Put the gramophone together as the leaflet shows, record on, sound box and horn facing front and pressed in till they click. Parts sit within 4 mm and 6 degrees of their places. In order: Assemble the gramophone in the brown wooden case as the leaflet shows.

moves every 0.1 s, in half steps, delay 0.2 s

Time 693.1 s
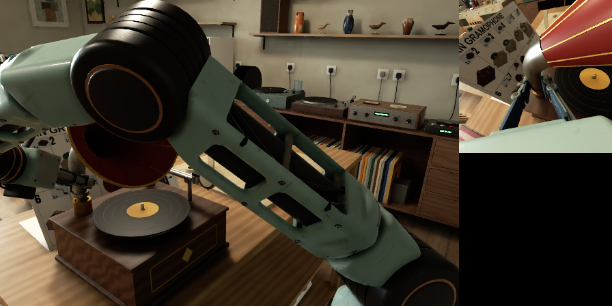C519 R420577409518554582598498480025e483509319

R500510500
R500510500500500500500
R500510502
R500514502
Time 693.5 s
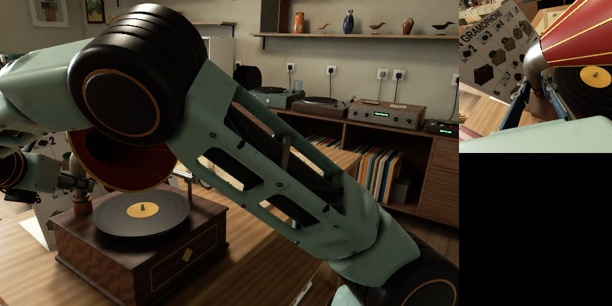C519 R420579409518553583598499480025e483510319

R500516502
R500522502
R500526502
R500530502
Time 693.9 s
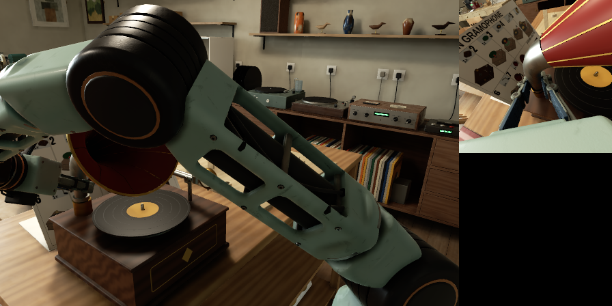C519 R420579409517553583598499480025e483510318

R500534502
hold
hold
R498528504
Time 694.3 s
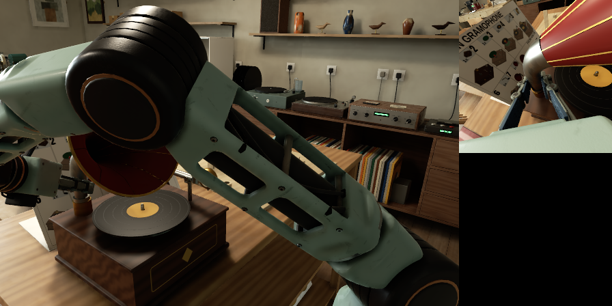C519 R420580409517552584598500480025e482510318

R498522504
R498518504
R500512504
R500508504
R500502504
R500498504
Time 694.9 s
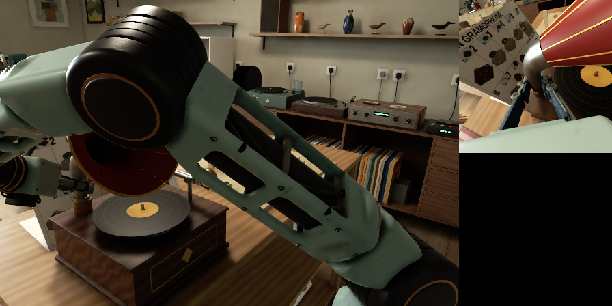C519 R420580409517552583598499480025e483510318

R500494504
R500492504
hold
hold
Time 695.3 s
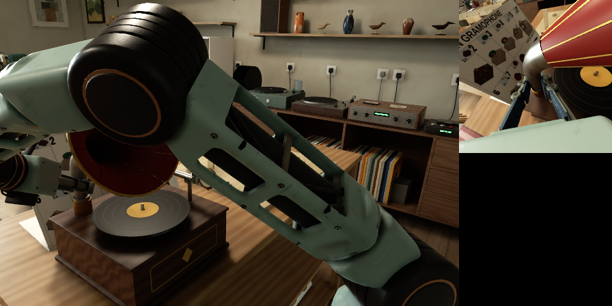C519 R420580409517554583598499480025e483509319

hold
hold
R498496504
R500500504500500500517
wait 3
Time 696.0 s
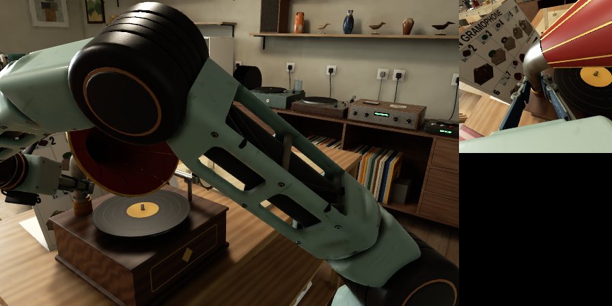C519 R420580409517554583598500480027e483509319

hold
hold
R498500496500500498503
R494488479
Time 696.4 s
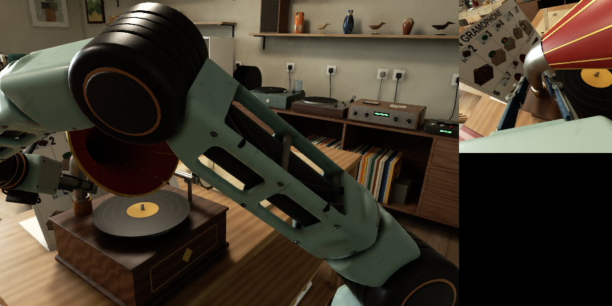C519 R420580409517554583598499480043e483509319

R490476461
R489466449
R488464444500500500513e511494475
R487460436
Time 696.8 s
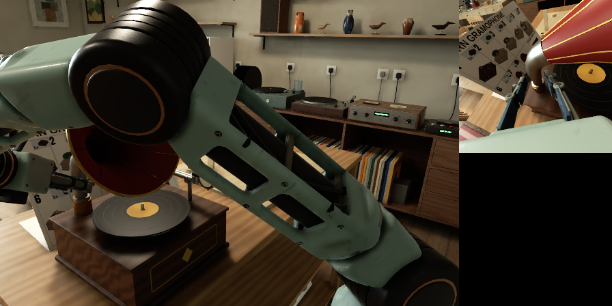C519 R418575402517554583598499480046e485508316

R485456432500502500534
R487450436
R486448442500500500538
R491452455
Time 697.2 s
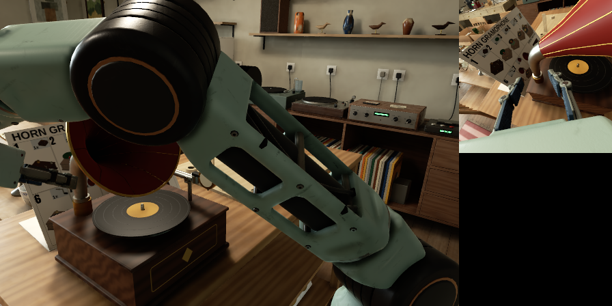C519 R415565387518554583598499480076e487507311

R491460467500500500520
R494472477
R498482484
R499490492
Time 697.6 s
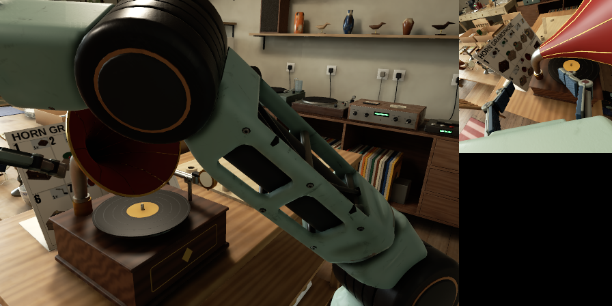C519 R414556379517554582598499480110e488506310

hold
hold
hold
hold
R498500500
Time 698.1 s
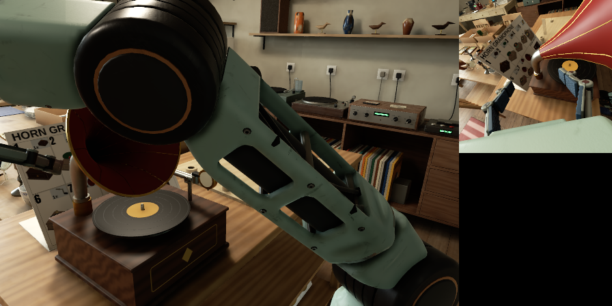C519 R414555378517554583598499480110e488506310

hold
R498500500
hold
hold
hold
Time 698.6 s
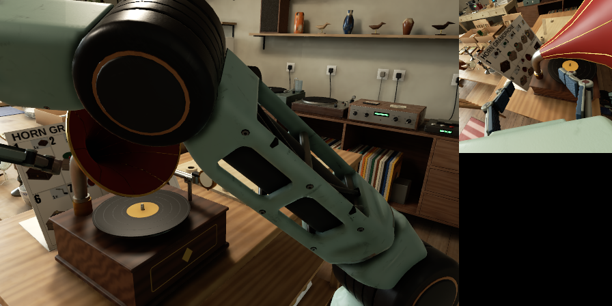C519 R413555378517554583598499480110e488506310

hold
hold
hold
hold
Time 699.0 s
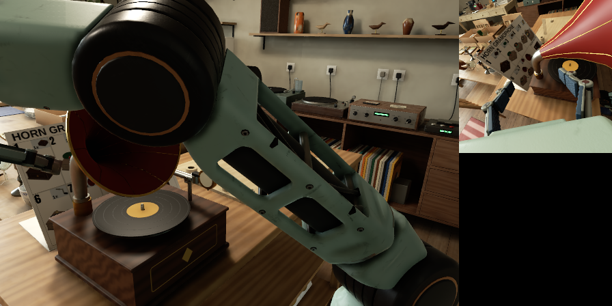C519 R413555378517554583598499480110e488506310

hold
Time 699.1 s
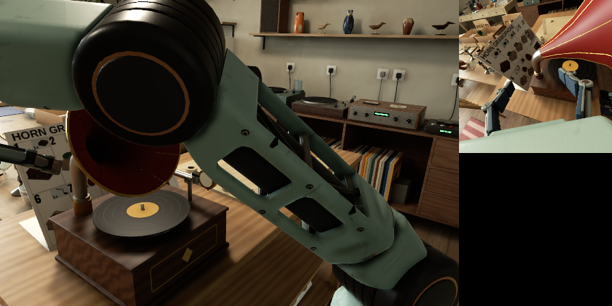C519 R413555378517554583598499480110e488506310

hold
hold
hold
hold
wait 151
done
